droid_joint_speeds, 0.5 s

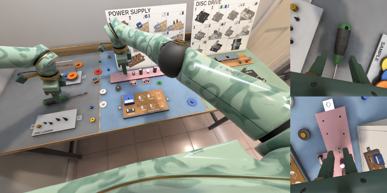R joints 86 -13 -80 22 -138 102 -86, 612 -2 58, -1 0 -100, 100 -1 -1, 21. L joints -67 146 42 87 -108 81 123, 526 333 46, -5 33 -94, 99 13 0, 48. Torso joints 305. Base. Head -12 58. Camera 148 -14 504, 52 -11 -85, -21 -98 0

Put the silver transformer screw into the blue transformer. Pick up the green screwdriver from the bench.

[0.00, -0.02, 0.00, -0.04, 0.00, -0.01, -0.02, 0.81, -0.02, 0.00, 0.00, -0.01, 0.00, -0.02, 0.02, 0.56, 0.000, 0.000, 0.000, 0.000, 0.00, 0.00]
